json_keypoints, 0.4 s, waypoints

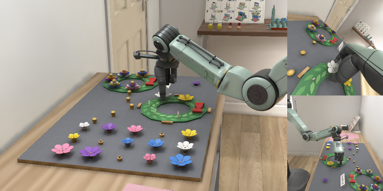R 655 -408 48, 0 -3 -100, 9 -100 3, 30, tips 19 22 148, 20 88 150, 8 53 87, -14 49 78. Camera 461 947 550, 18 -92 -35, -98 -18 -3
{"arm": {"points": [655.1, -404.8, 168.3, 653.0, -383.3, 47.6, 657.6, -432.8, 49.0], "thumb": [19.2, 21.6, 148.5], "index": [19.6, 88.2, 150.0], "middle": [8.0, 52.6, 87.4], "ring": [-13.5, 48.5, 78.0]}}

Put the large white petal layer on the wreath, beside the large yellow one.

{"arm": {"points": [654.4, -404.4, 158.8, 652.5, -383.6, 38.1, 657.0, -431.8, 39.5], "thumb": [19.2, 22.5, 148.4], "index": [19.5, 86.6, 149.9], "middle": [7.9, 52.9, 88.3], "ring": [-13.5, 48.5, 77.9]}}
